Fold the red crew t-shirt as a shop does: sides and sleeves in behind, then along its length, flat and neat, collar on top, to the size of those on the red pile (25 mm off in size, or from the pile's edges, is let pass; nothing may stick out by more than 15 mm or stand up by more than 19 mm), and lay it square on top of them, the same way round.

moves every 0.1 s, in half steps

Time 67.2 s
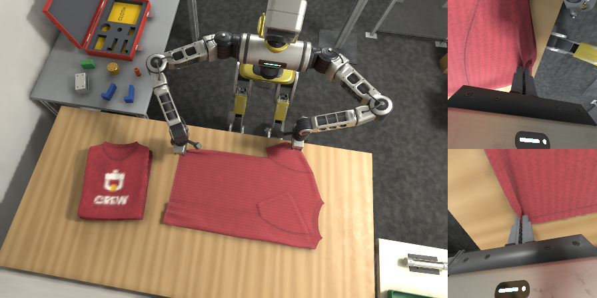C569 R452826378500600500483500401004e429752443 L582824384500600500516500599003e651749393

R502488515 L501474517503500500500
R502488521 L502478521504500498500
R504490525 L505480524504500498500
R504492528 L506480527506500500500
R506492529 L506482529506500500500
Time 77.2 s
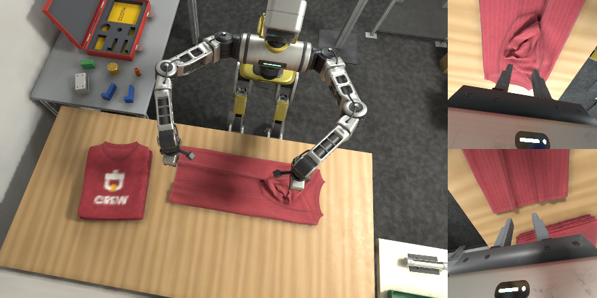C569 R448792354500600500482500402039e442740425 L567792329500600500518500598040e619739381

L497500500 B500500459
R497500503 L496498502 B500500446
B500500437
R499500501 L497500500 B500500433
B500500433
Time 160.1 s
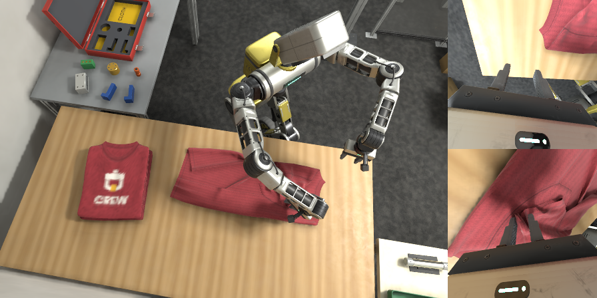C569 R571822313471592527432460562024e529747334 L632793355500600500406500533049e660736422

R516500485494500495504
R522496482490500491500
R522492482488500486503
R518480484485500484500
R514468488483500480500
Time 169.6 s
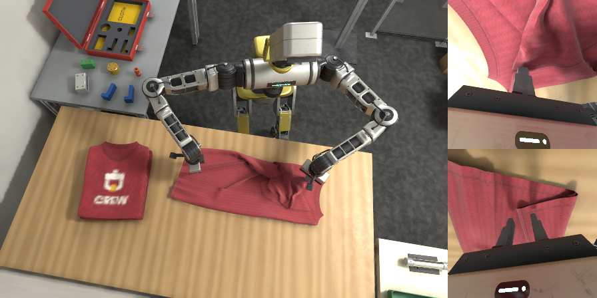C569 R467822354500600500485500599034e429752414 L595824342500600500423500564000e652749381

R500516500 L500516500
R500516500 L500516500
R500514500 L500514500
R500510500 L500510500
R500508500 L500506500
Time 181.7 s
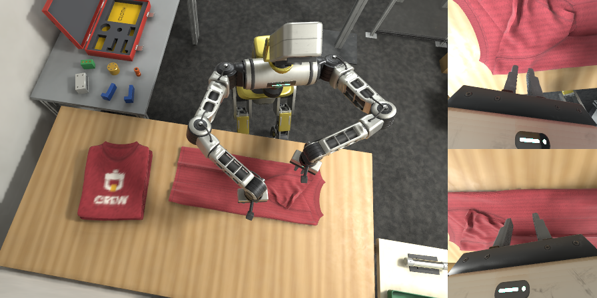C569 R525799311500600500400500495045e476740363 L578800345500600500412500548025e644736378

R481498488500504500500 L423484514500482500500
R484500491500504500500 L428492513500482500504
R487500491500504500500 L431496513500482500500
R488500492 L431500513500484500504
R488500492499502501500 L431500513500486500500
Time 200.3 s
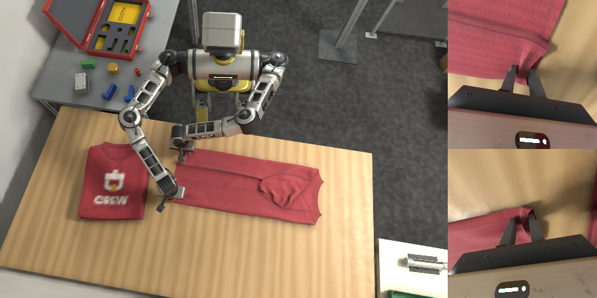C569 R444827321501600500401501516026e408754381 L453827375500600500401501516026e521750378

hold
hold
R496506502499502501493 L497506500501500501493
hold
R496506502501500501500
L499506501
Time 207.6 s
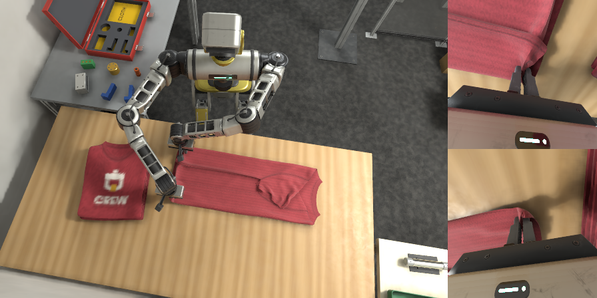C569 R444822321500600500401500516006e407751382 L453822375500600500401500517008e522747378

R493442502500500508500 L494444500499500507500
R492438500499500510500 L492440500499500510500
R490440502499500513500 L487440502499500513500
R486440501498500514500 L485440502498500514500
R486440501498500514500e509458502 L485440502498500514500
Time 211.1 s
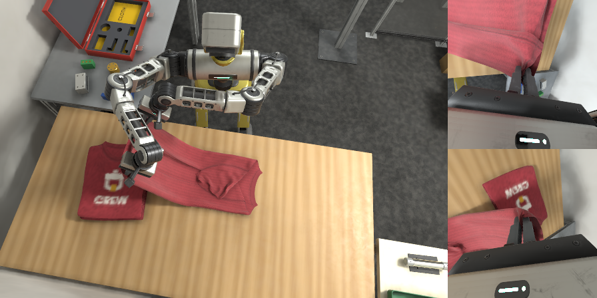C569 R413755327446584495417447518006e408716392 L422756380446584495417448518007e522724385

R541494494504502490500 L541492494504500490500
R549494493504500487500 L551494492504502487500
R556494492504500484500e536492487 L556494492504502484500
R559496492505500483500e542488490 L556496492505500483500
R559496492504500484500e539494487 L558498493505500483500
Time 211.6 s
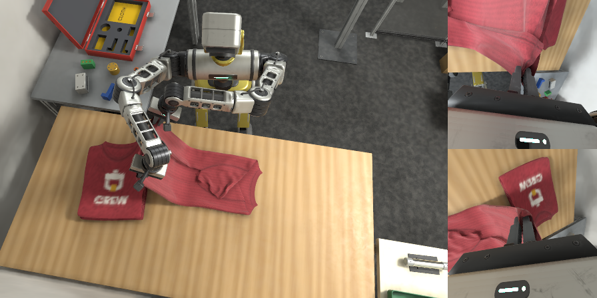C569 R426754324457590498411458517006e417715388 L435754378457590498411458517007e529721383

R559500492502500483500e533500484 L559500492504500484500
R558504490502500483500 L559502492502500483500
R559506492501500484500 L559506492502500483500
R559508492501500484500 L559508492502500483500
R559510492501500484500 L559512492501500484500
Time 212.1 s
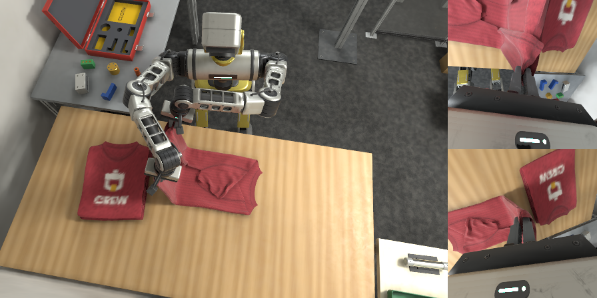C569 R442755322471596500406471516005e425716384 L451755375471596500406472516007e537720381

R556514492501500484500 L556514492501500484500
R553516492499500486500 L553516492501500487500
R551520492499500489500 L551520492501500490500
R548526492501500493500 L548528492500500492500
R546534494500500494500 L546534494500500494500
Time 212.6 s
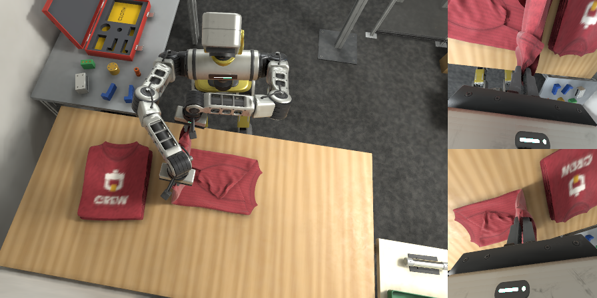C569 R456760319482598500403482516005e432720381 L465760373481598500403482516007e546720379

R544538494500500494500 L544536494500500494500
R544540494500500494500 L544538494500500494500
R544538494500500494500 L544538494500500494500
R544538494500500494500 L544538494501500496500
R542536492 L542536492501500496500
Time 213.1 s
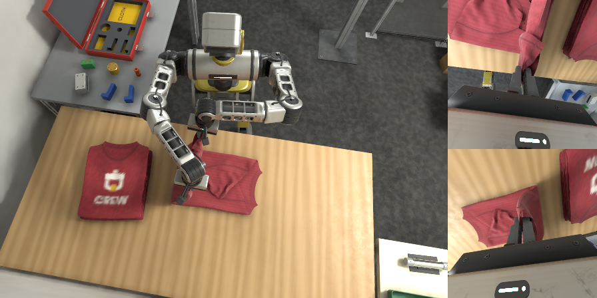C569 R468770317486599500402487516005e437725378 L477770371486599500402486516007e556725377

R541538494500500497500 L541538494
R541536494 L541536494500502497500
R541538494500500497500 L542538495
R541538494 L539538495500500497500
R541538494500500497500 L539538495501500496500
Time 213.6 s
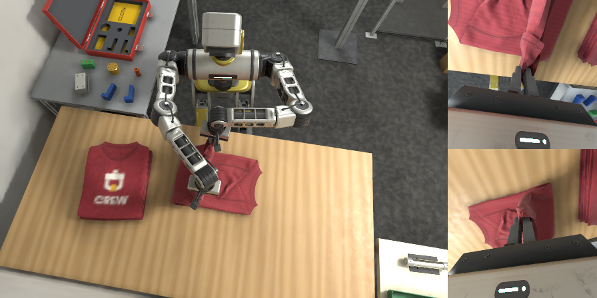C569 R479781316489599500402489516005e446731376 L488781369488599500402488517007e567730376

R539538495500500497500 L541540494501500496500
R538540494498500496500 L539538492500500497500
R535538494 L535536494500500497500
R529532494 L530532497500500497500
R522524496 L521524498
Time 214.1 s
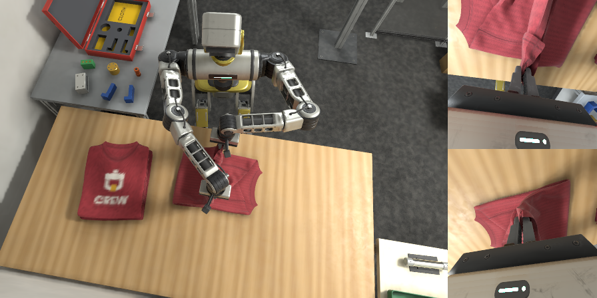C569 R489791314491600500402491517005e455738375 L498791367491600500402491517007e575735376

R514516499500500497500 L515516498
R506508500 L507508498
R501502499
hold
hold
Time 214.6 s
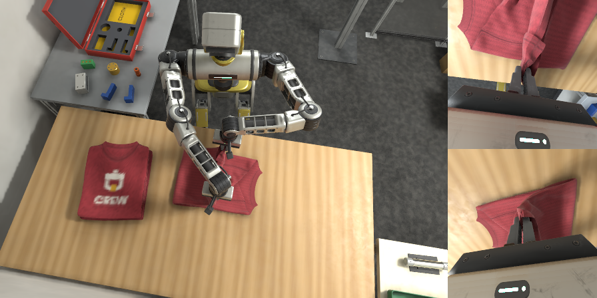C569 R491793314492600500402492517005e457740375 L500793367491600500402491517007e576737376

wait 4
R497500500 B500500501
L497500500 B500500502
R496498499 B500500504
R494498500501502501500 L496500499 B500500506
R492500500 L496500499500502500500 B500500509
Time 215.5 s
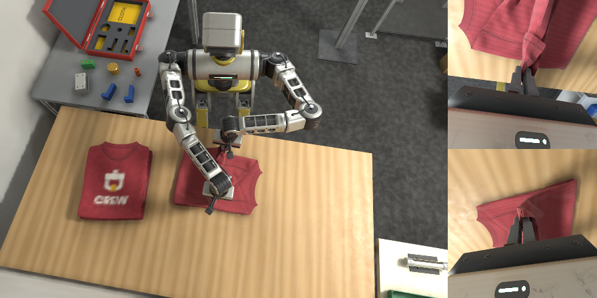C569 R492793314491600500402492516005e458740374 L500793367491600500402491516007e577736377

R489502501500502500500 L494500500 B500500510
R484500499 L492500500500504500500 B500500512
R480498501500504500500 L487500499500504500500 B500500513
R477500501500506500500 L484500499500504500500 B500500515
R475500501500506500500 L483498501500506500500 B500500516
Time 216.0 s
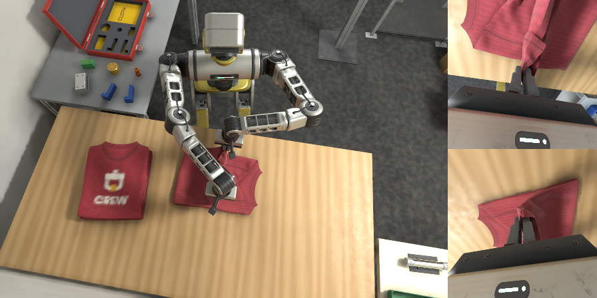C569 R494793314491600500401491515005e456739372 L502793367491600500401491514007e578737380

R472500501500506500500 L482498499500506500500 B500500518
R469500501500506500500 L480500498500506500500 B500500519
R467500500500506500500 L479502500500506500500 B500500520
R463500499501506499500 L477500498500508500500 B500500521
R459498501501508499500 L474500498500508500500 B500500522
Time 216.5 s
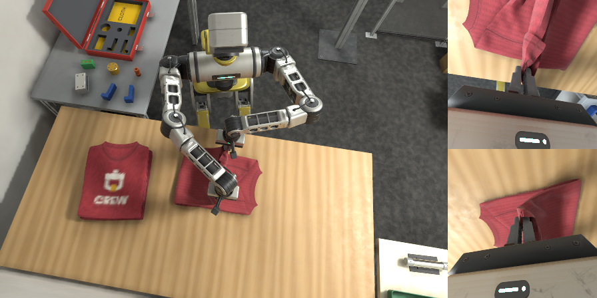C569 R496793313491600500401491513005e453737367 L503793367491600500401491513007e578737384

R459498501500508500500 L474500498500508500500 B500500523
R458500502500508500500 L473500500500508500500 B500500523
R456502501500508500500 L472500499499508501500 B500500524
R453500501500510500500 L470500497499510501500 B500500524
R453498501500510500500 L472500499500510500500 B500500524
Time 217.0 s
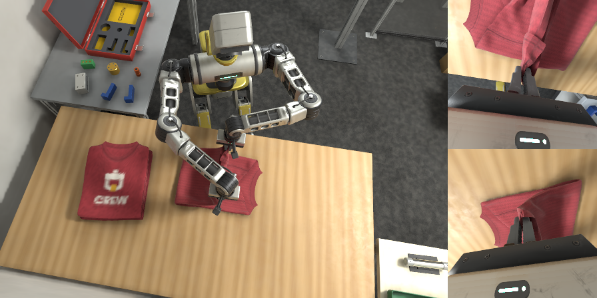C569 R497793313491600500401491513005e449735363 L504793367491600500401491513007e578737389

R453498501500510500500 L472500499500508500500 B500500524
R452500499500510500500 L469500499499508499500 B500500524
R452502499500508500500 L470500497499510499500 B500500524
R453500501500508500500 L470498497500510500500 B500500524
R453500501500510500500 L470500497500510500500 B500500523
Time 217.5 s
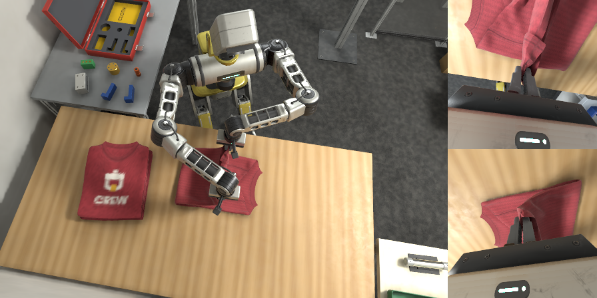C569 R497793313491600499401491512005e446733359 L504793367491600499401492512007e576737393

R453500501500510500500 L470500500500510500500 B500500523
R453500501501508499500 L470500500500508500500 B500500522
R456498501500508500500 L472500499500508500500 B500500521
R457500499501508501500 L473500497500508500500 B500500519
R457500499501508501500 L474498498500508500500 B500500518
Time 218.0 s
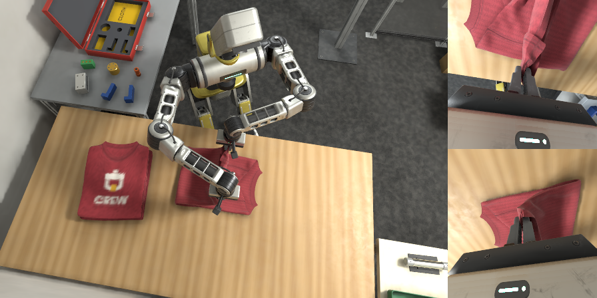C569 R497793313491600500401491512005e443733355 L503793367492600500401492512007e574738397

R459500501500508500500 L474500498500508500500 B500500517
R463500502500508500500 L477500498499508501500 B500500516
R467500500500506500500 L479500500499506501500 B500500514
R470500500500506500500 L482500499500506500500 B500500512
R472500501500506500500 L482500499500506500500 B500500511
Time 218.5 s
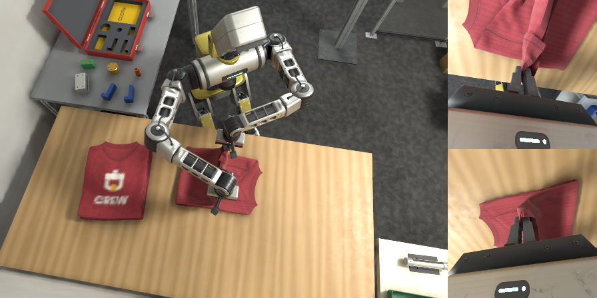C569 R495793314491600500401491513005e440733353 L503793367491600500401491514007e572738400

R473500500500506500500 L484500499500506500500 B500500509
R479500500500504500500 L487500499 B500500507
R482500499500504500500 L489500498500502500500 B500500505
R486500501 L490500499500502500500 B500500504
R489500501500502500500 L492500500500504500500
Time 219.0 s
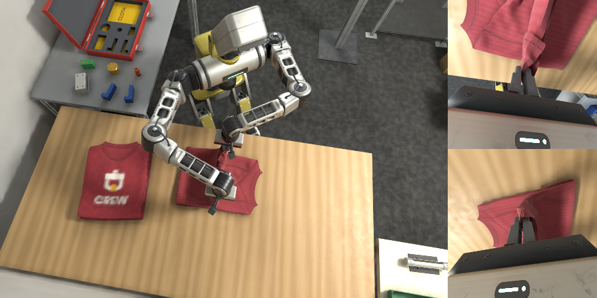C569 R493793314491600500402491515005e438733353 L501793367491600500401491515007e570738401

R492500500 L494500500
R492500500 L496500499
R494500500501502499500 L497500500
R497500500
hold
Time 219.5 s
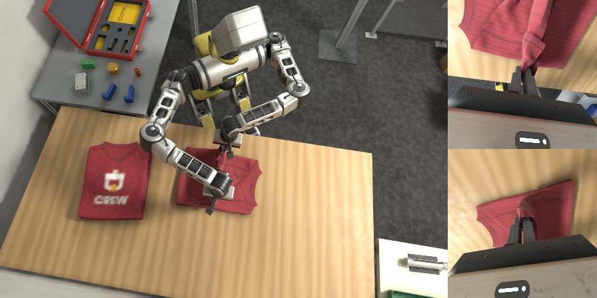C569 R492793314491600500402491516005e436733353 L500793367491600500402491516007e569738401

hold
hold
R500492500 L500494500
R501484499 L503486500
R506476497 L506476497
R510470498 L508470497
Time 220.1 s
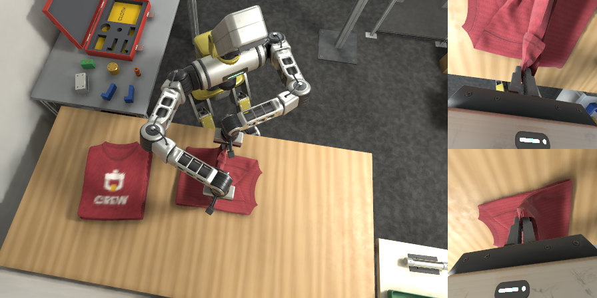C569 R492789313491600501402491516005e437732353 L501789367491600500402491516007e569737401

R513466498 L513466498
R517464496 L517464496
R520464496 L520464496500502500500
R522468496 L522468496
R525472496497500500500 L525474496
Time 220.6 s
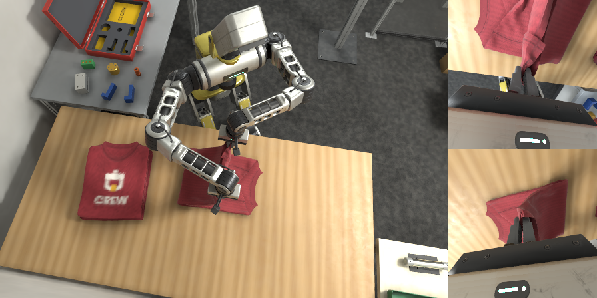C569 R497780312491600500402491516005e442729353 L506780366491600500402491517007e572733403

R525478496 L525478496
R521486498 L521484498
R515492498 L515490498
R508496500
R503498500
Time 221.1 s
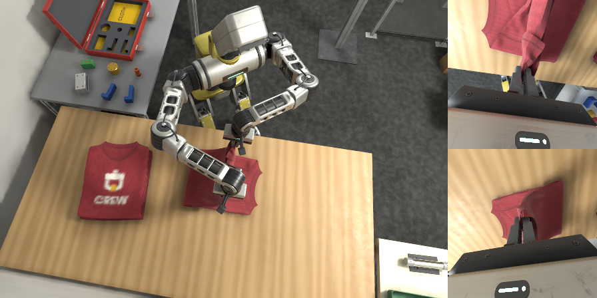C569 R502777312491600499402491516005e447727353 L510777365491600500402491517007e575731404

L500500500
hold
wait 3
R497500500
hold
hold
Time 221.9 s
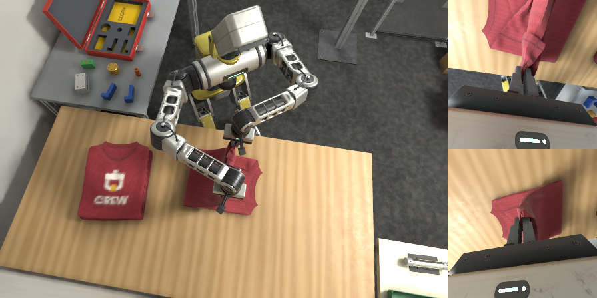C569 R501777312491600499402491516005e447727353 L510777365491600500402491517007e575731404

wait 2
R493494502501500501500 L493494502500500503500
R485486502500500506500 L483486504500500506500
R472478504499500510500 L472478504500500508500
R462472506499500513500 L462472506499500513500
R454466506499500516500 L454466506499500516500
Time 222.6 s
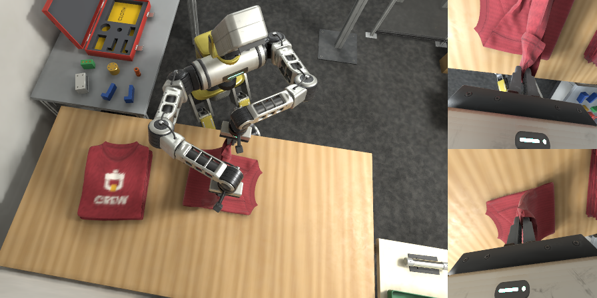C569 R496773313485599499402485516005e445725354 L505773366485599500403485517007e573731404

R448464507501500517500 L448464507498500517500
R444462508499500518500 L444464508499500518500
R444464508501500520500e485470516 L442464510499500518500
R442468510501500520500e488464519 L441466508499500518500
R442468510499500518500 L442468507499500518500
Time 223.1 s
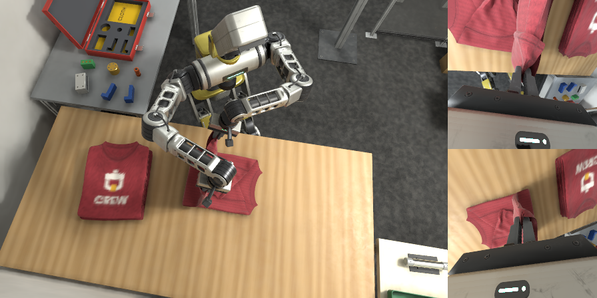C569 R481763315468595500406469516005e441718358 L490763368469595500406469517007e568729403

R441470508499500518500 L441470508499500518500
R439472507499500518500 L441472508499500518500
R441472508499500518500e477484517 L441474508499500518500
R440474510499500516500e477474522 L440474510499500516500
R440474510499500516500e479468526 L437474510499500516500
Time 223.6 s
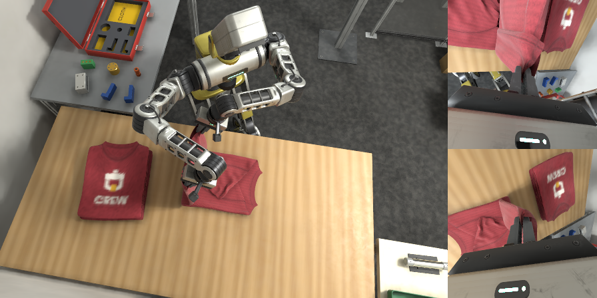C569 R465756318454589499412455516005e434714363 L474756371454589500413454517007e560729402

R438476509501500517500e480470528 L438476509498500517500
R444480508501500517500e484474526 L445480507499500516500
R451482507499500516500e485480522 L454482506501500514500
R462486506499500510500e488486516 L462488506501500511500
R475492504499502507500e492490512 L473492503499498507500
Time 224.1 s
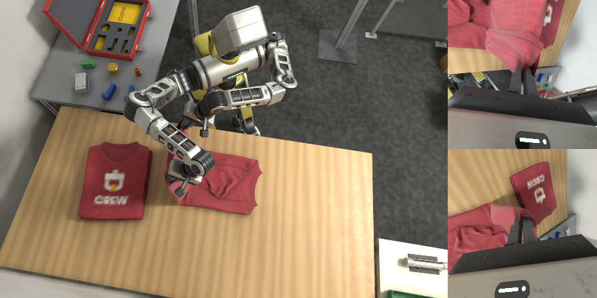C569 R451750320443582499419444516005e429707369 L460751373443582500419443517007e553729402

R487496502 L487496502499500504500
R497498500
L500500500
hold
L500500500
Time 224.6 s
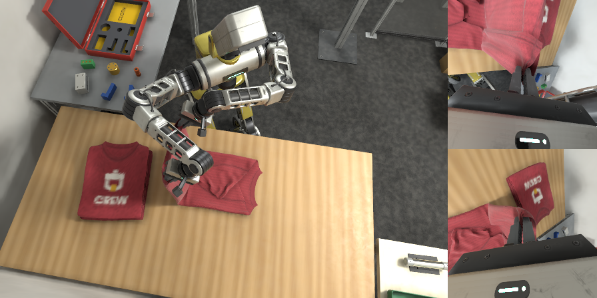C569 R449750320441581500420442517005e429707370 L458750374441581499420442517007e553729402

hold
hold
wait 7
R507506498501500499500 L507506498500500497500
R515512498501500496500 L515512498501500496500
R524520497500500494500 L524520497501500493500
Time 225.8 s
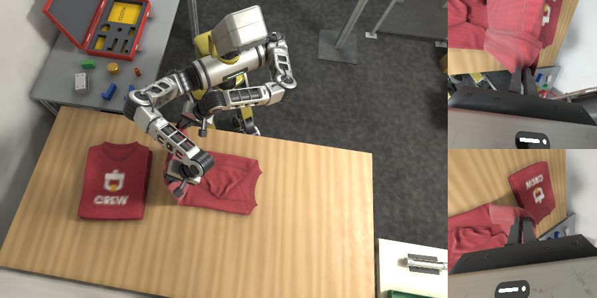C569 R451751320443582500419443517005e429707369 L460751373443582500419443517007e554730402

R531526496500500492500 L531526496500500492500
R538532494501498487500 L538532494499500489500
R544536494499500486500 L545536492501500487500
R545538492499500486500 L545538495501500484500
R546538494499500486500 L545540495501500484500
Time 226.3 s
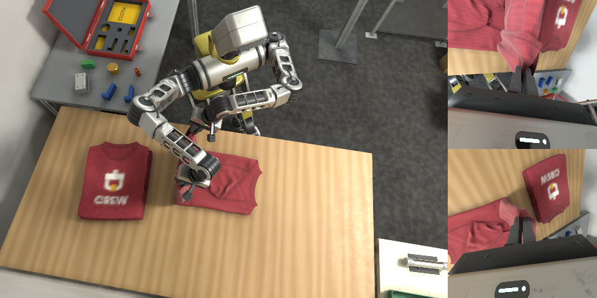C569 R461760318451587500414452517005e433710366 L470760372452588499414452517007e560731401

R545538492501500487500 L544540494501500487500
R545538492501500487500 L545538492501500490500
R544538494501500487500 L545538492499500489500
R544538494499500489500 L544538494501500487500
R544538494499500489500 L545538495501500487500
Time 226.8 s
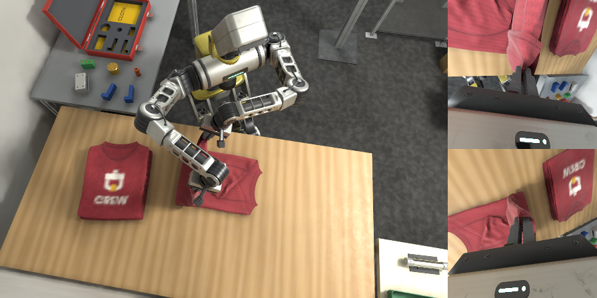C569 R473770316461592500409462517005e438714361 L482771370462592500409462516007e566734401

R544540494499500489500 L544538494499500489500
R544540494499500489500e513528482 L544540494499500489500
R544540494501498487500 L542540495501500490500
R541540494499500489500 L541540494501500490500
R541540494500500492500 L541540494500500492500
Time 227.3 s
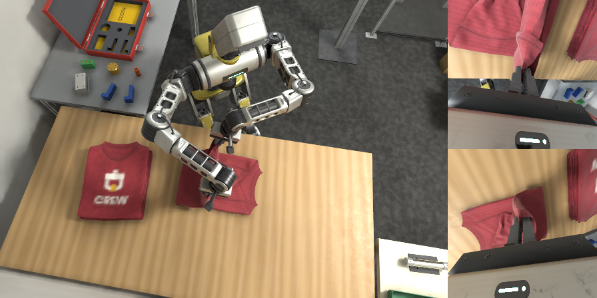C569 R484781314471596500406471517005e443720357 L493781368471596500406471516007e572737402

R541540494501500493500 L541540494501500493500
R539542495501500493500 L541542494501500493500
R538542494500500492500 L538542494500500492500
R538542494500500492500e516534485 L538542494500500492500
R538542494498500493500e518538484 L538542494501500493500
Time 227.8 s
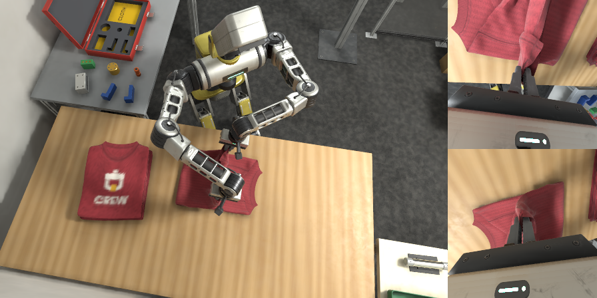C569 R495792313478597500404478517005e449727353 L504793366478598499404478516007e578741403

R538544494498500493500e521530489 L538544494501500493500
R538544494500500492500 L538542494500500494500
R537544495501500493500 L537542495500500494500
R537544495500500494500 L537544495500500494500
R537542495500500494500 L535544494500500494500
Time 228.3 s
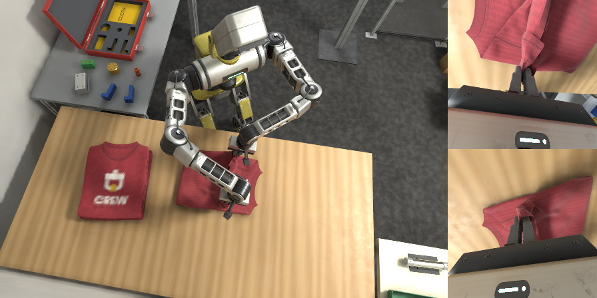C569 R505805311483599500403483517005e456734351 L514805364483599500403483517007e583746404

R531538496 L531540496
R525534496500500497500 L527534497500500497500
R520528496500498497500 L521526498500500497500
R514518497 L514518497500500497500
R507508498499500499500 L507510498
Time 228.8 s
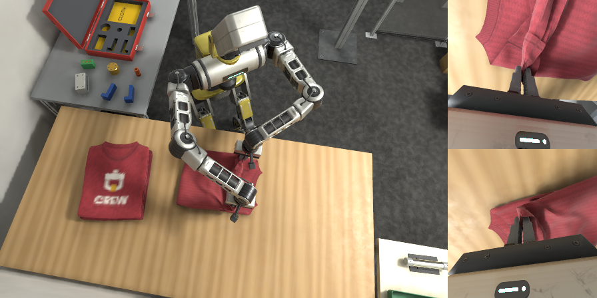C569 R512813310486599500402486516005e462740350 L521813363486599500402486516007e586750405

hold
hold
R500500500
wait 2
R503502500501500499500 L503502500
R507506498 L507504498
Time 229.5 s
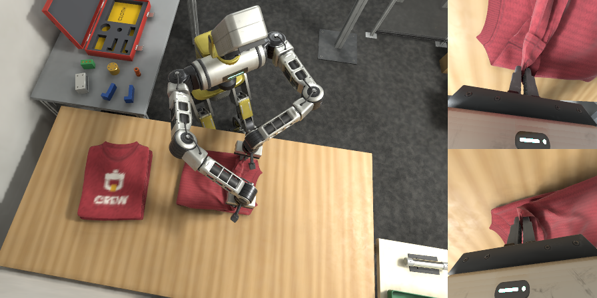C569 R512813310486599500402486516005e463740350 L521813363486599500402486517007e586750406

R513510498500500497500 L513510498501500499500
R517514496501500496500 L517512496503500497500
R518516495 L518516495501500496500
R520520496501500496500 L518520495501500496500
R518520498501500496500 L518522498501500496500
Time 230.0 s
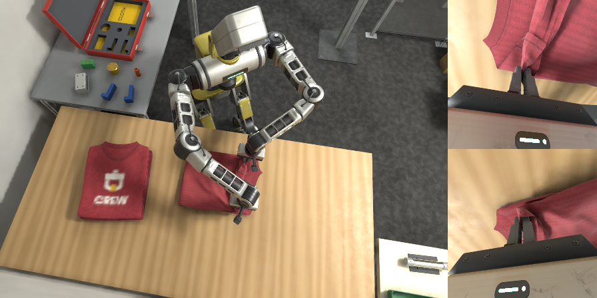C569 R516817309489599501402489516005e466744350 L525817362489599501402489516007e587752406

R515522498501500493500 L517522499500500494500
R514522499500500492500 L513522498498500493500
R510518498498500493500 L510520498500500494500
R506516500498500496500 L507514498500500494500
R504512498500500497500 L506510500
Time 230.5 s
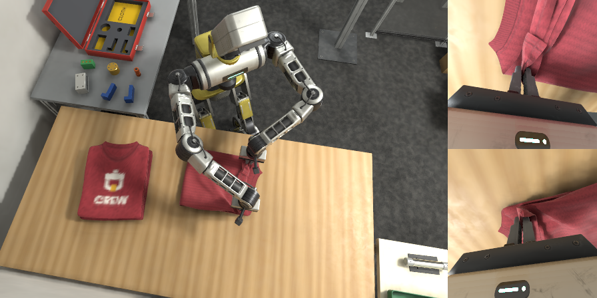C569 R519822308494600501402494516005e467747350 L529823362494600501402494517007e587753406

R503506500500500497500 L503506500500500497500
hold
hold
hold
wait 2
R501502499501500499510 L500502500500500497500
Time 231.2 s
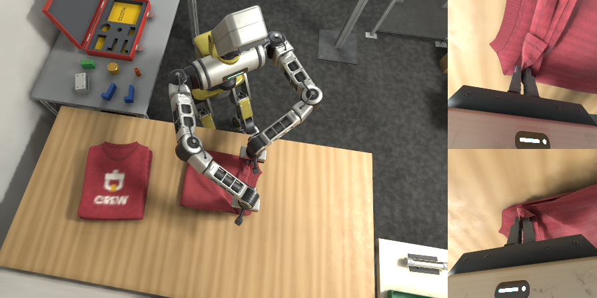C569 R520823308495600501402495517005e467748350 L529823362495600501402495517007e587753406

R503504497500500497511 L503504500498500496509
R504506498498500493500 L504506498498500493500
R506504500498500490504 L507506498500500492503
R508502500499500489500 L507504498499500489500
R510502498498500487503 L510502498498500487504
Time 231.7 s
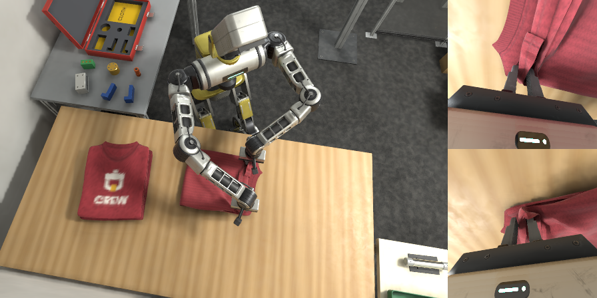C569 R521824308502600500401502517020e465748349 L530824361502600500401502517020e585753405

R511502499498500487500 L511500499498500487500
R511500499498500487500 L513500498498500487500
R515502498499500489500 L515500498498500490500
R520502496500500492504 L520500496498500490504
R524500497498500493500 L524500497500500492500
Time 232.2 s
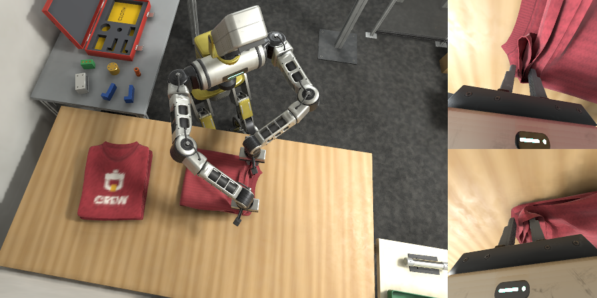C569 R525824307512599498402512517027e462749349 L534824361512599498402512516028e583750404

R527500497498500493500 L527500497500500492500
R527500494498500493500 L528500496498500493500
R527500494500500494503 L528502496498500496500
R525500496 L525502496
R527500497 L525500496501500499504
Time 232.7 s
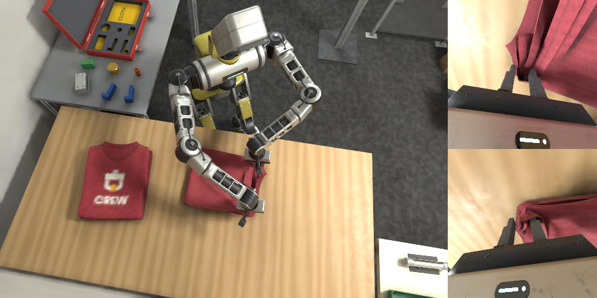C569 R532824306517599497403517516030e467751349 L541824360517599497403517516028e585749405

R525498496 L525500496
R524498497500500500503 L524500497500500500500
R521498498 L521498498499500501500
R517496496500500503503 L518494498500500503505
R514488497500500506500 L515488498502500504500
